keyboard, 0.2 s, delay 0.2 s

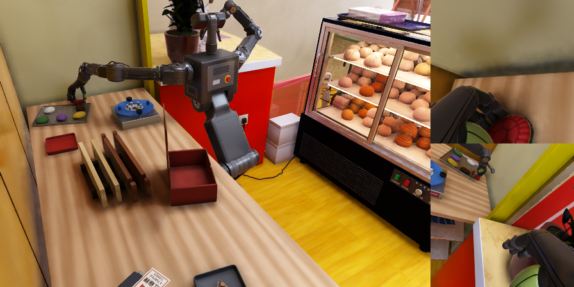R -16 462 2011, -6 100 1, -100 -6 2, 96, tips 15 -12 123, 21 106 124, 4 106 125, -13 107 122, -28 104 102. L -814 794 1757, 3 98 -21, 96 -8 -26, 54, tips 15 -11 125, 21 -79 125, 4 -80 125, -12 -76 122, -28 -90 109. Base. Camera 820, 1 52 85, 100 -3 0

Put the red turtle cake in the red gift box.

L> d1 r7 x17
